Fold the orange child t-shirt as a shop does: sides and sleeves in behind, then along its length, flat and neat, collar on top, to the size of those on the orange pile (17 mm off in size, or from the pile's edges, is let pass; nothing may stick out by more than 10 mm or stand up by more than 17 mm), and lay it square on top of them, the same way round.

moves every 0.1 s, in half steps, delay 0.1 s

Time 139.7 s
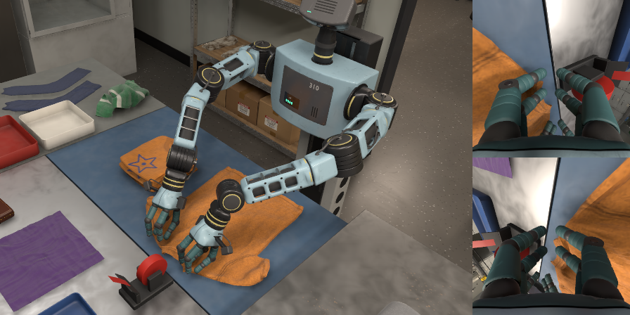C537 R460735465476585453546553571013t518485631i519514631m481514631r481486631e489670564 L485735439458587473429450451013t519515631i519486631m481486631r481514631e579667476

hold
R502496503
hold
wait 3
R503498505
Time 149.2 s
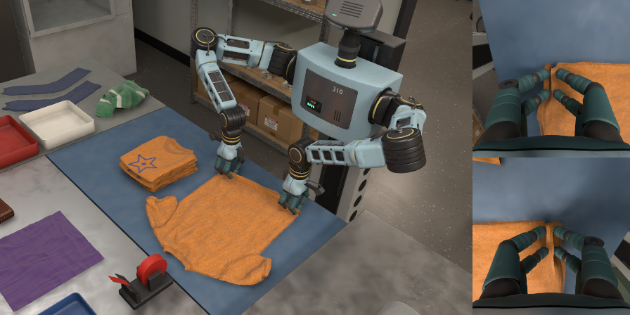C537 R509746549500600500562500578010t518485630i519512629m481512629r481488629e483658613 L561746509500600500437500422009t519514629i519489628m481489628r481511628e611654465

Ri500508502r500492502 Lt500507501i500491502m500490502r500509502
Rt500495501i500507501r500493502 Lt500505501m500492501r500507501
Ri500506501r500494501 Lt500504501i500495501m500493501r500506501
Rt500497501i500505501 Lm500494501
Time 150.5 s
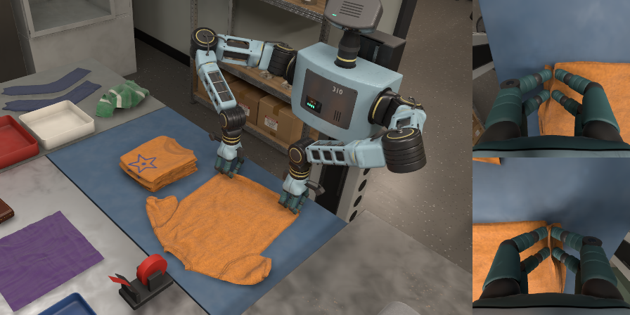C537 R509746549500600500562500578001t518489628i519506627m481508628r481492628e483658613 L561746509500600500437500422002t519511628i519493627m481491628r481508627e611654465

R501498502m500490496r500510496 Lt500493498i500509497m500510496r500490497
Rt500505499i500494498m500492497r500509497 Lt500494498i500508497r500491497
Rt500504500i500495499m500493498r500507498 Lt500495499i500507498m500508497r500493498
Rt500502500i500498500m500496499r500505499 Lt500496499i500504499m500506498r500495498
Rt500501500i500499500m500497499r500502499 Lt500498500i500502500m500503499r500498500
Rt500501500i500500501m500499500r500501500 Lt500499500i500500501m500502500r500500501
Rt500500501i500501501m500500501r500501500 Li500499501m500500501r500501501
Rt500499501i500502502m500501501r500499501 Lt500500501i500498501r500502501
Ri500502501 Lm500499501
Li500498501r500502501
R502500499 Li500499501
hold
Ri500501500m500501500r500499500 Lt500501500i500499501m500499501
Rt500499501i500503501m500503501r500497501 Li500498501m500497501r500503501
Lm500498501
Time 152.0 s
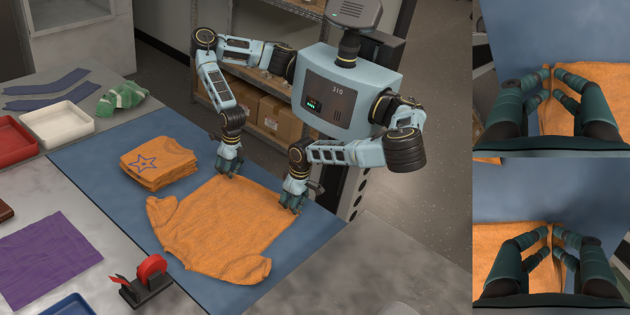C537 R509745549500600500562500578006t518488631i519510630m481511630r481490630e483658613 L561746509500600500437500422006t519512630i519490630m481489630r481510630e612654465

Lt500501501i500498501m500498501
Rt500501500i500498500m500498500r500502500 L501500502t500499500i500502500m500502500r500498500
R501500502t500507497i500490496m500489496r500511496 Lt500493497i500511495m500511495r500488495
Rt500512494i500482491m500482491r500518491 Lt500486494i500520490m500520490r500479490
Rt500511495i500484492r500516492 Li500519490m500519490
Rm500484492 L503498501t500488494r500482490
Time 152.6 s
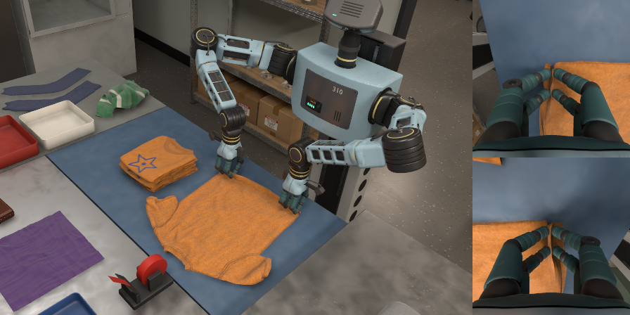C537 R509746549500600500562500578001t518491630i519507629m481509630r481492630e483658613 L561746509500600500437500422001t519509630i519493630m481492630r481508629e611654465

R503498501t500515492i500477487m500476486r500523486 Lt500483491i500525485m500525485r500475485
Rt500517492i500475486m500474485r500525485
Rt500519490i500473483m500472482r500527482 Lt499481490i500528482m500528482r500472482
Rt500525485i500465474m500464473r500535473 Lt499476485i500535473m500535474r500465474
Rt500526484i500465473m500463472r500536472 Lt499475484i500536472m500536472r500464472
Ri500464472
Rm500463471r500536471
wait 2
R504498502 L503500501
R509498504 L507500500
R516498506500502500500 L512498500
R523498509500504500500 L515498502500502500500
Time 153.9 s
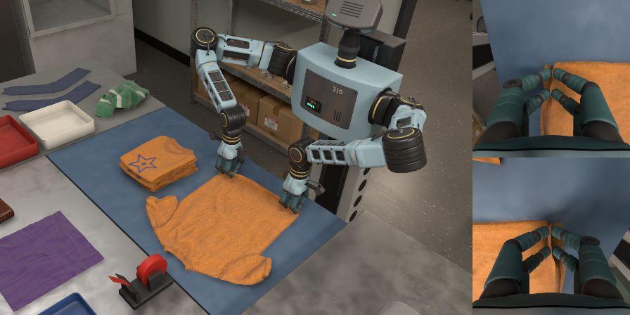C537 R509745549500600500562500578000t518491630i519507629m481508630r481492630e483658613 L561745509500600500437500422000t519509630i519493629m481492629r481508629e612654465

R526498512500504500500 L520498502500504500500
R530498514500504500500 L523498502
R533498515500504500500 L524498504500504500500
R535498514500504500500 L525500506500506500500
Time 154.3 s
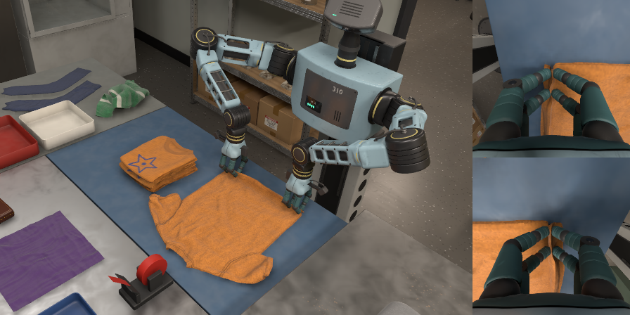C537 R513745551500600500564500577000t518491630i519507629m481508630r481492630e483658613 L564745509500600500436500423000t519509630i519493629m481492629r481508629e614653464

R535500514500506500500 L527500505
R533500515 L527500505500506500500e512492500
R533500515500504500500 L527498505
R533498515500504500500 L525498506500504500500
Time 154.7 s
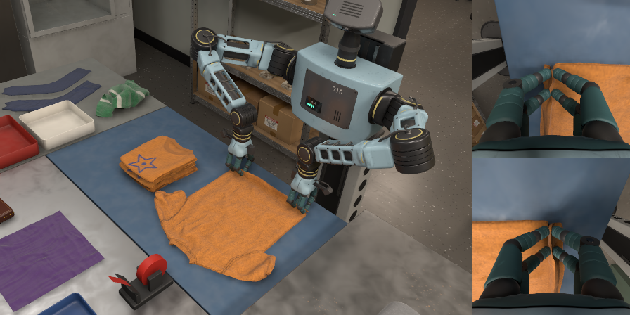C537 R519745553500600500566500575000t518491630i519507629m481508630r481492630e483659612 L568745510500600500434500425000t519509630i519493629m481492629r481508629e616653464

R535498514500504500500e500496488 L526500507500504500500
R535500514500504500500e500496486 L528500506
R535500514500504500500e500498486 L528500506500504500500
R533500515500504500500e500500488 L529500508499504498500
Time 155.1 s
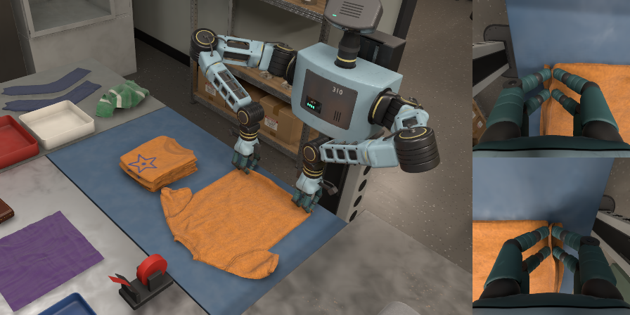C537 R524745555499600500568500574000t518491630i519507629m481508630r481492630e483658611 L572745511499600500432500426000t519509630i519493629m481492629r481508629e619652464

R534498516500504500500e500500488 L529500508499504498500
R533498515499504498500e501500487 L528500511500504500500
R532500513501504497500 L527500509500504500500
R528500511 L524500508
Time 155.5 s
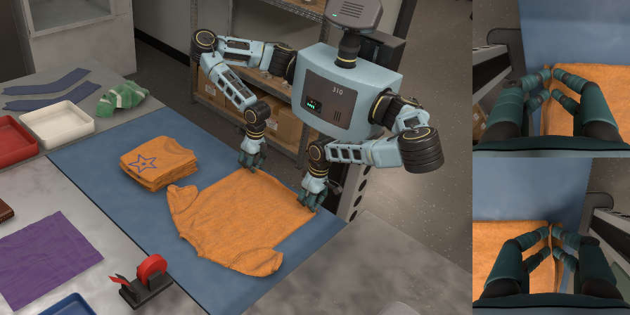C537 R529745557499600500569501572000t518491630i519507629m481508630r481492630e483658609 L576745512500600500431500428000t519509630i519493629m481492629r481508629e621652463

R523500509500502500500 L520500506500504500500
R517500508500502500500 L516498506
hold
hold
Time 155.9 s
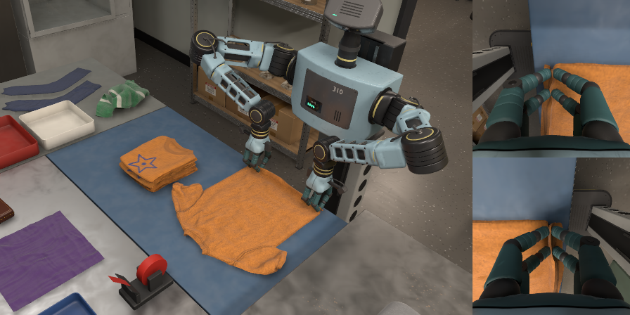C537 R533745559500600500571500571000t518491630i519507629m481508630r481492630e483659607 L580745513500600500429500429000t519509630i519493629m481492629r481508629e623652463

hold
hold
R504498502502500499500 L504500502502500499500
R505498504 L505500504502500496500
R509498506505500497500 L507500507504500495500
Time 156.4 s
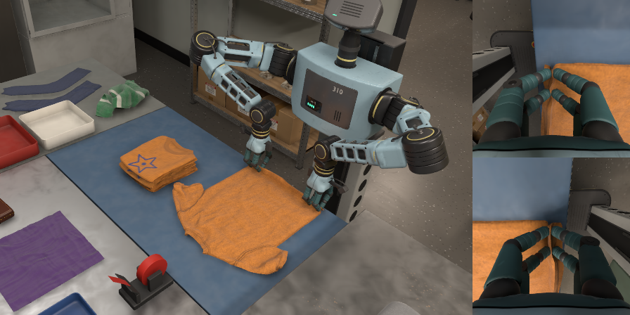C537 R534745559501600500571499571000t518491630i519507629m481508630r481492630e483659606 L580745513500600500429500429000t519509630i519493629m481492629r481508629e623652463

R510500508506500494500 L508500509506500494500
R511500510507500493500 L511500510507500493500
R509500511507500493500 L511500510507500493500
R508500509506500494500 L510500508506500494500
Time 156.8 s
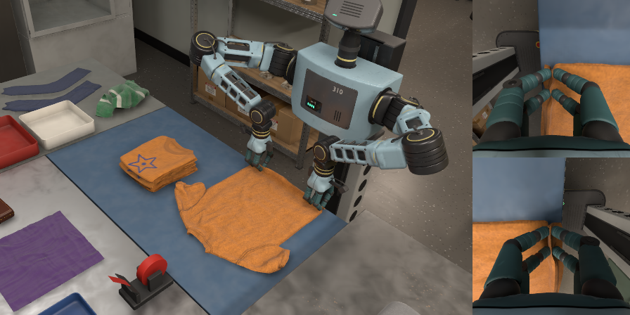C537 R535745561504600504571495571000t518491630i519507629m481508630r481493630e483659606 L581745514504600504429505430000t519509630i519493629m481492629r481508629e623652462

R507500507 L507500507504500495500
hold
R502498503502500499500
hold
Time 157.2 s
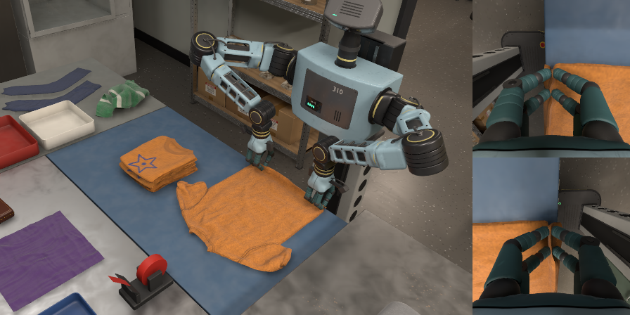C537 R536745562506600506571492570000t518491630i519507629m481508630r481493630e483659606 L582745515506600506429509430000t519509629i519493629m481492629r481508629e623653462

hold
R503500501
hold
hold
hold
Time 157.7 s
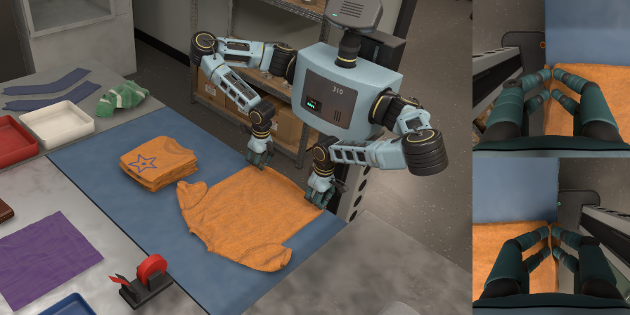C537 R536745562506600506571491570000t518491630i519507629m481508630r481493630e483659606 L582745515506600506429509430000t519509629i519493629m481492629r481508629e623653462

R502500503 L504500502
R503500505t500524485i500466474m500465474r500535474 L505500504502500499500t500476485i500535473m500535474r500466474
R507500507502500499500t500519490i500473483m500472482r500527482 L507500507t500482490i500527482m500527482r500473482
R510498508502500496500t500505497i500492495m500491495r500508495 L508500509503500498500t500495498i500508496m500509496r500491496
R511498510t500495501i500506501m500505501r500494501 L511498510t499505501i500494501m500494501r500506501
